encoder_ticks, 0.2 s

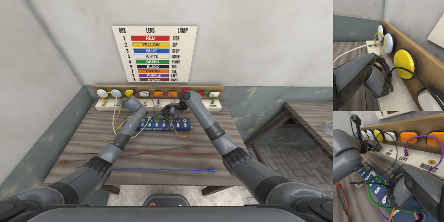R joints 32 14 -21 80 67 -79 24, 557 16 73, -59 56 -58, 80 49 -35, 0, tips 12 37 107, 25 57 111, 6 45 63, -14 43 56. L joints 26 11 -19 70 -26 -66 132, 722 260 56, 69 -16 -71, -11 -99 12, 1, tips 18 -35 108, 25 -59 109, 6 -45 63, -14 -43 56. Torso joints 738. Base. Head 0 49. Camera 127 0 631, 66 0 -75, 0 -100 0
2409,2209,1804,2960,2813,1151,2323,0,12,37,107,25,57,111,6,45,63,-14,43,56,2342,2177,1835,2842,1748,1300,3553,1,18,-35,108,25,-59,109,6,-45,63,-14,-43,56,738,0,0,2048,2048,2602

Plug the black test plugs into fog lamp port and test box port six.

2412,2207,1803,2946,2813,1156,2315,0,19,48,102,24,44,102,6,45,62,-14,43,55,2346,2176,1834,2830,1750,1304,3555,0,22,-56,96,23,-39,95,6,-45,63,-14,-43,57,738,0,0,2048,2049,2602
